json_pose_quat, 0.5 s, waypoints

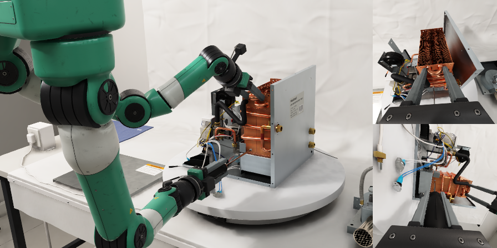R 489 22 179, 97 25 0, -2 7 100, 27. L 637 43 358, 79 21 -58, 26 -97 0, 42. Base. Camera -274 -864 689, 56 77 -30, 80 -60 -6
{"right": {"position": [0.489, 0.022, 0.179], "rotation": [0.453, 0.412, 0.575, 0.543], "gripper": 0.027}, "left": {"position": [0.637, 0.043, 0.358], "rotation": [0.060, -0.880, -0.115, -0.456], "gripper": 0.042}, "base": [0.000, 0.000, 0.000]}

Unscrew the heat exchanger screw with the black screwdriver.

{"right": {"position": [0.485, 0.023, 0.178], "rotation": [0.333, 0.518, 0.482, 0.623], "gripper": 0.000}, "left": {"position": [0.639, 0.044, 0.358], "rotation": [0.060, -0.881, -0.115, -0.456], "gripper": 0.033}}
